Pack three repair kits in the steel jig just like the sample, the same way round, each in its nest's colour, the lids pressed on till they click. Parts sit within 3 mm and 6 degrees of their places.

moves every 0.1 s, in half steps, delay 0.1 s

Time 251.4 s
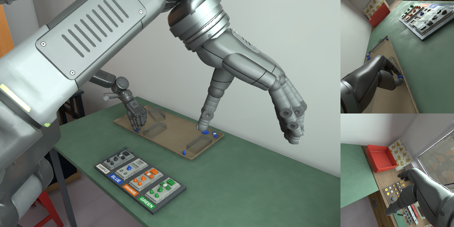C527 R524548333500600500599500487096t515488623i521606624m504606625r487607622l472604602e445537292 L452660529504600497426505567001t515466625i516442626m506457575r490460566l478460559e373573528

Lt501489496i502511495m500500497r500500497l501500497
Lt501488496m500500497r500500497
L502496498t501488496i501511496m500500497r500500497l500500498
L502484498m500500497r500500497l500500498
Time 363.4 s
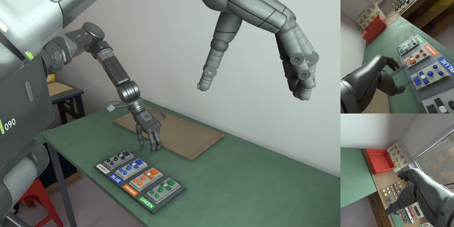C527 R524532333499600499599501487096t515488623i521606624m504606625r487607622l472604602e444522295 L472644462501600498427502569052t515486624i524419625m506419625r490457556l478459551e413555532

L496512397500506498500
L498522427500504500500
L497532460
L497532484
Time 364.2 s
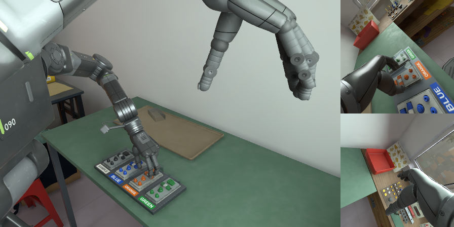C527 R524532333499600499599501487096t515488623i521606624m504606625r487607622l472604602e444522295 L471651440501600499430502571053t515487624i524419626m506419625r490457556l478459551e418583525

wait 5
L500498500
hold
hold
hold
L498504500
L496510501
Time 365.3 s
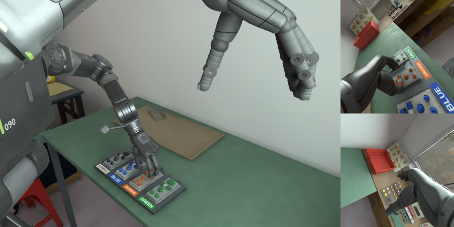C527 R524532333499600499599501487096t515488623i521606624m504606625r487607622l472604602e444522295 L472652440501600499430502571053t515487624i524419626m506419625r490457556l478459551e418583525

L496514499
L498512498
L498510498
L498512498
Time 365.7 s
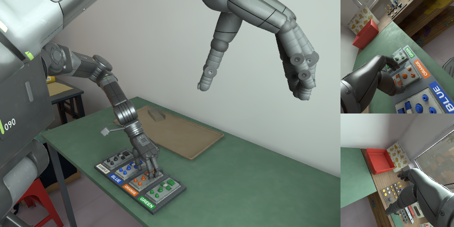C527 R524532333499600499599501487096t515488623i521606624m504606625r487607622l472604602e444522295 L471654440501600499430502571053t515487624i524419626m506419625r490457556l478459551e418584525

hold
L500502500
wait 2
Lt501475496i499511499m500511498r500500501l500500501
Lt503461489i498519497m500518495
L500504500t504456486i498521496m499521494
L500510500i498522496m499522494r500499499l500499500
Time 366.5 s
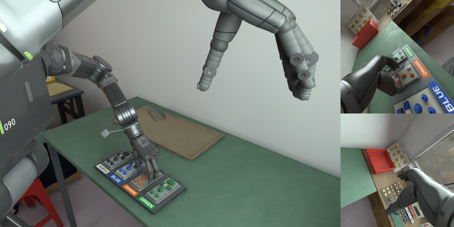C527 R524532333499600499599501487096t515488623i521606624m504606625r487607622l472604602e444522295 L471655440501600499430502571052t515486624i524419625m507419625r490458557l478459552e418585524

L500514500
L500520500l500500499
L500524500
L498526500
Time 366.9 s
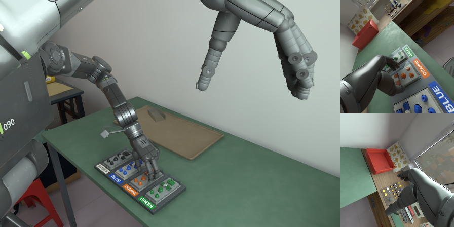C527 R523532333500600499599500487096t515488623i521606624m504606625r487607622l472604602e444522295 L471656440502600498430503571051t515486624i523420625m506420625r490457556l478458551e418585524

hold
L498524502
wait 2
L498514502
L498502502
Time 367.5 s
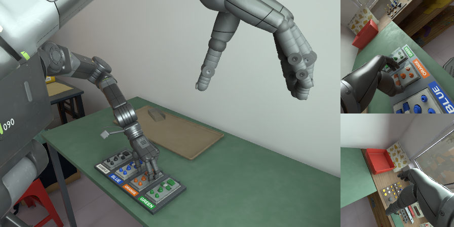C527 R523532333500600499599500487096t515488623i521606624m504606625r487607622l472604602e444522295 L471656440502600498430503571051t515487624i523420625m506420625r490457556l478459551e418586524

L500496502
L500492500
hold
L498494500
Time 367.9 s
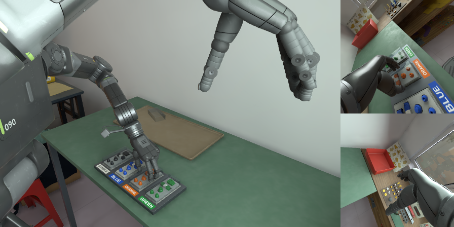C527 R524532333499600499599501487096t515488623i521606624m504606625r487607622l472604602e444522295 L471655440501600499430502571051t515486624i523420625m506420625r490457556l478459551e418585524

hold
hold
hold
L500502498
L500504498
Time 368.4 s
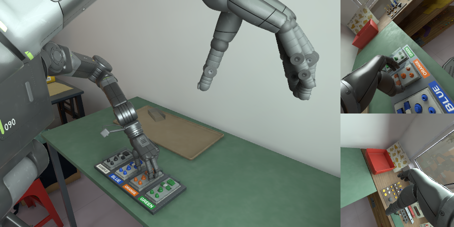C527 R524532333499600499599501487096t515488623i521606624m504606625r487607622l472604602e444522295 L471655440501600499430502571051t515486624i523420625m506420625r490457556l478459551e418584524

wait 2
L498500500t502466491i499516497m500516496
Lt501488499i500506500m500506499
Lt500501500i500499500m500499500
Lt500501500i500499500
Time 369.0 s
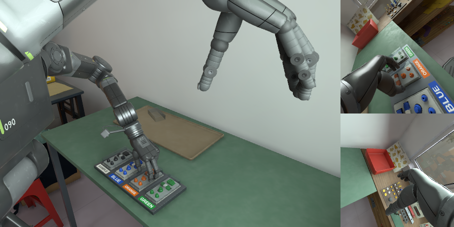C527 R524532333499600499599501487096t515488623i521606624m504606625r487607622l472604602e444522295 L471655440501600499430502571053t516487624i524419626m506419625r490457556l478459551e417585524

Lt500501500i500499500m500499500
Lt500502500i500498500m500498500
Lt500506500i500495500m500495500r500501501l500501501
Lt500508500i500491500m500491500r500500503
Lt500505500i500495500m500494500r500501505l501502505
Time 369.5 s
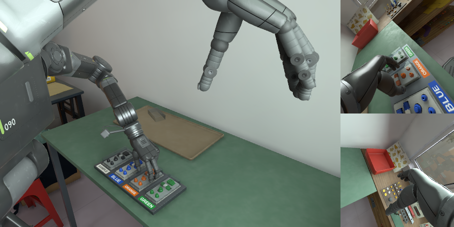C527 R524532333499600499599501487096t515488623i521606624m504606625r487607622l472604602e444522295 L471656440501600499430502571060t515491624i524415626m506416625r490457556l478459551e417585524

Lt500501500i500499500m500499500r500501503l501501504
Li500503500m500502500r500502506
Lt500499500i500502500l501500502
L500494498r500502503
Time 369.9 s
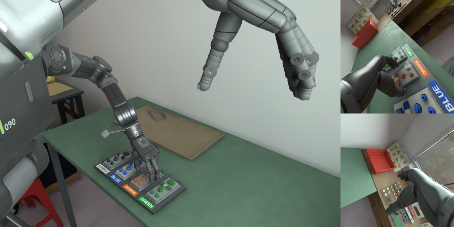C527 R524532333499600499599501487096t515488623i521606624m504606625r487607622l472604602e444522295 L471656440501600499430502571069t515495624i524411626m506411625r490459561l478460555e417585524

L500484498r500500502l500500502
L499472504l500500502
L499458531500492500500
L501452565500482500500l500500502
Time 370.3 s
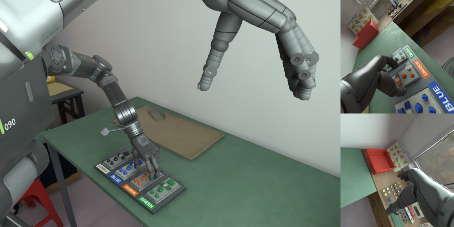C527 R524532333499600499599501487096t515488623i521606624m504606625r487607622l472604602e444522295 L471653440501600498430502571068t515495624i524412626m506412625r490460566l478461558e418583525

L501464599500472500500
L501484622500466500500
L501496632500464500500
L503498633500464500500
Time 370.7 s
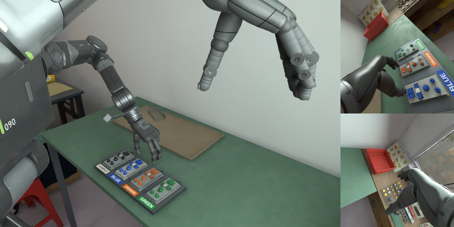C527 R524532333499600499599501487096t515488623i521606624m504606625r487607622l472604602e444522295 L472647458502600499419502558068t515495624i524412626m506412625r490459566l478461560e413562532

L503498633500462502500
L501498634500462502500
L501498634500462500500
L501498634502462500500
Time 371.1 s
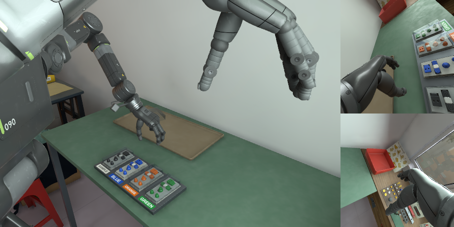C527 R524532333499600499599501487096t515488623i521606624m504606625r487607622l472604602e444522295 L472647486501600499407502536068t515495624i524412626m506412625r490459566l478461560e411541532

L501498636502462500500
L501498636500462500500
L501498632500462500500
L501498632502462500500
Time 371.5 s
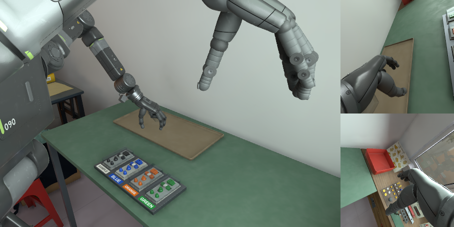C527 R524532333499600499599501487096t515488623i521606624m504606625r487607622l472604602e444522295 L473647513502600499401502510068t515495624i524412626m506412625r490459566l478461560e403537532

L503498633502462500500
L503496633500462500500
L503496632500462500500
L502498630502464500500
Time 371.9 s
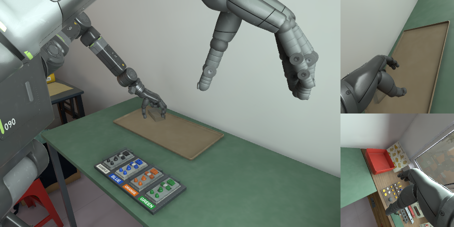C527 R524532333499600499599500487096t515488623i521606624m504606625r487607622l472604602e444522295 L473647541502600500401502484068t515495624i524412626m506412625r490459566l478461560e400538532

L502502615502468500500
L503508597502472500500
L501516565502482500500
L502524534502490502500
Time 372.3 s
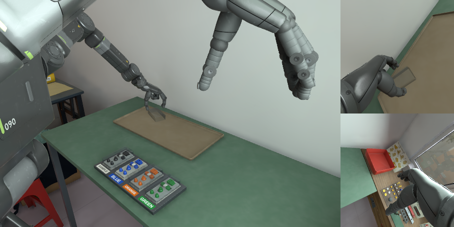C527 R524532333499600499599500487096t515488623i521606624m504606625r487607622l472604602e444522295 L474648565502600500408502462068t515495624i524412626m506412625r490459566l478461560e404542533

L500522512
L500514502
L500504498
L500500498
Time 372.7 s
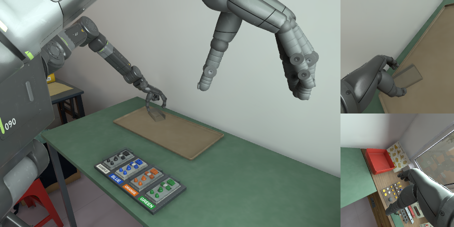C527 R524532333499600499599501487096t515488623i521606624m504606625r487607622l472604602e444522295 L474652570501600501409501458068t515495624i524412626m506412625r490459566l478461560e406546533

hold
hold
hold
L498510498
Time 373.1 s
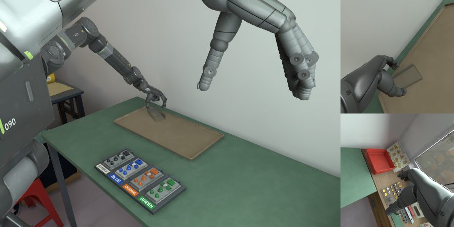C527 R524532333499600499599501487096t515488623i521606624m504606625r487607622l472604602e444522295 L474653570501600501409501458068t515495624i524412626m506412625r490459566l478461560e406547533

L498522498
L500528498
L500524498
L500512498
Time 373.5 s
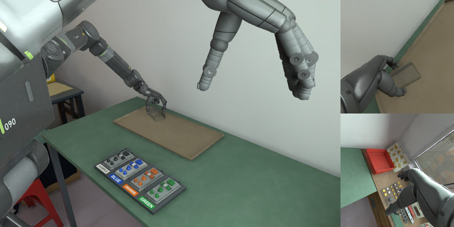C527 R524532333499600499599501487096t515488623i521606624m504606625r487607622l472604602e444522295 L473657570501600501409501458068t515495624i524412626m506412625r490459566l478461560e407550533

hold
hold
hold
hold
hold
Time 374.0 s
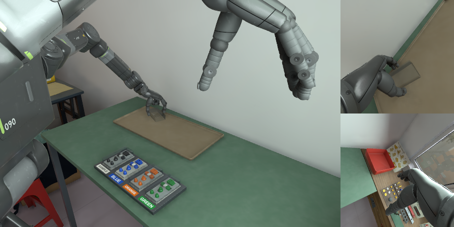C527 R524532333499600499599501487096t515488623i521606624m504606625r487607622l472604602e444522295 L474658570501600501409501458068t515495624i524412626m506412625r490459566l478461560e407552533

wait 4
L500496498t500494500i500505500m500506500
Lt500488500i500510500m500511500
Lt500498500i500500499m500501500
Lt500495500i500502500m500502500r500500499l501500499
Lt500490499i500503500m500503499r500500497l501500497
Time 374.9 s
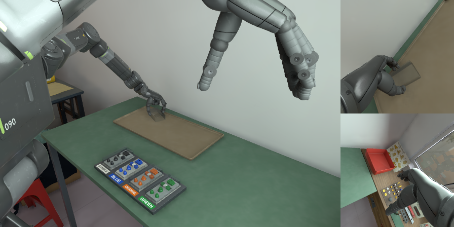C527 R524532333499600499599501487096t515488623i521606624m504606625r487607622l472604602e444522295 L474658569501600501409502458056t515489624i524418625m506418625r490459566l478461560e407552533

Lt500486499i500507500m500507499
Lr500500497l501500497
Lt501487499i499508500m500508499r500500497l500500498
Ll500500498
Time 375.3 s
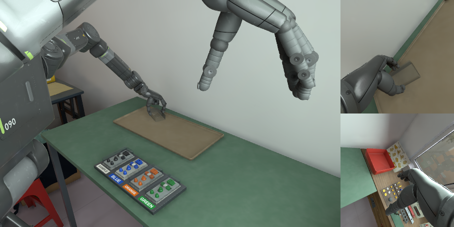C527 R524532333499600499599501487096t515488623i521606624m504606625r487607622l472604602e444522295 L473658570501600501409502458053t515486624i524418625m507418625r490459563l479461557e407552533

Lr500500497l500500498
Ll500499498
L500496498r500499497l500499498
L500484498
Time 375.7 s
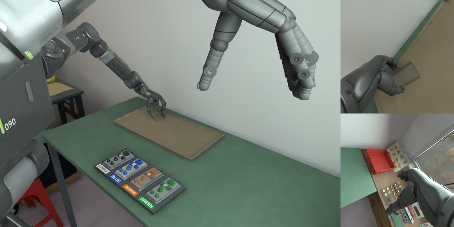C527 R524532333499600499599501487096t515488623i521606624m504606625r487607622l472604602e444522295 L474658569501600501409502458052t515486624i524419626m507419625r491460559l479460554e407552533

L499470496i500506499r499499498l500499498
L496446489500502500500
L496428476500506500500
L492432443500518500500r500499499l500499499
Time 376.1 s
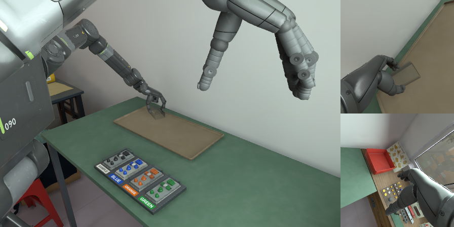C527 R524532333499600499599501487096t515488623i521606624m504606625r487607622l472604602e444522295 L473653569501600501409501458052t515486624i524419625m507419625r490458557l478459552e406547533

L487454403500530500500
L483478377498536500500
L480492374498538500500
L479498370498540500500
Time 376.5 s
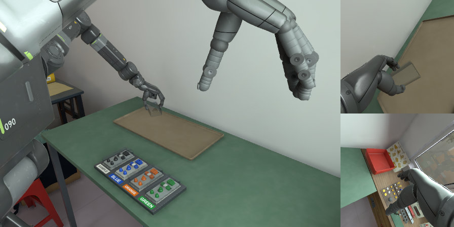C527 R524532333499600499599501487096t515488623i521606624m504606625r487607622l472604602e444522295 L471643552501600501403502474052t515486624i524419625m507419625r490458556l478458551e399536532

L479500370500542498500
L479498368500542500500
L480498372498540500500e504492497
L479498370498540500500
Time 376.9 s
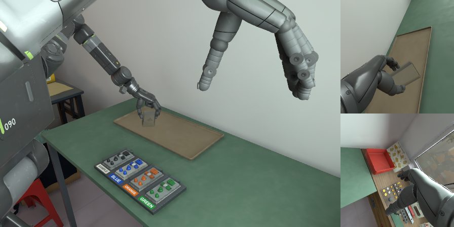C527 R524532333499600499599501487096t515488623i521606624m504606625r487607622l472604602e444522295 L467643527502600501400502502052t515486624i524419625m507419625r490458556l478458551e394535531

L479500370498540500500
L481498369500540500500
L481498369500540500500
L481498369498540500500
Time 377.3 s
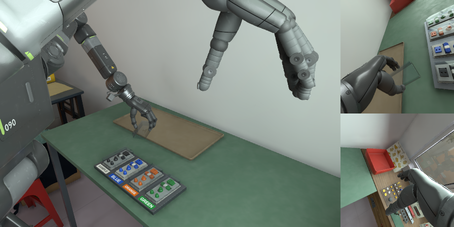C527 R524532333499600499599500487096t515488623i521606624m504606625r487607622l472604602e444522295 L463643501502600500404502529052t515486624i524419625m507419625r490458556l478458551e398534531

L479498370498538500500
L479498370500538500500
L480500374500538500500
L483508389500534500500
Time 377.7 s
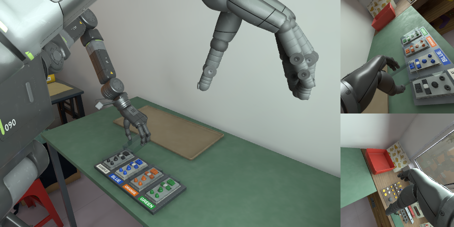C527 R524532333499600499599500487096t515488623i521606624m504606625r487607622l472604602e444522295 L459643475502600500416502554052t515486624i524419625m507419625r490458556l478458551e409538531

L486518409500528500500
L492528441500518500500
L495532472498510500500t502487498r500499500
L499526492
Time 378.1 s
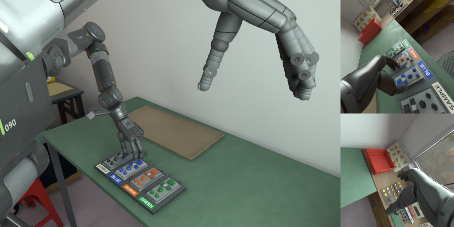C527 R524532333499600499599501487096t515488623i521606624m504606625r487607622l472604602e444522295 L456647456501600499428501569052t515486624i524419625m507419625r490458556l478458551e413554532

L500518498
L500508498
hold
hold
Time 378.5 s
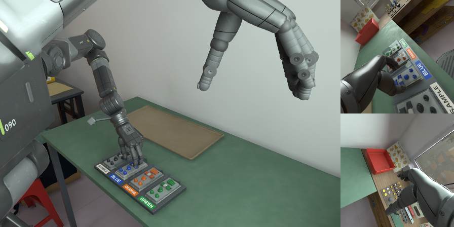C527 R524532333499600499599501487096t515488623i521606624m504606625r487607622l472604602e444522295 L456652455501600499429502570053t516487624i524419625m507419625r490457556l478458551e412559532

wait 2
L500504500
L498510500
L498514498
L498512498
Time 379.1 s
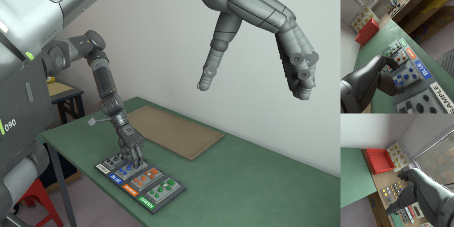C527 R524532333499600499599501487096t515488623i521606624m504606625r487607622l472604602e444522295 L456653455501600498429502570053t516487624i524419625m507419625r490457556l478458551e412560532

L500510498
L500510500
L500506498
hold
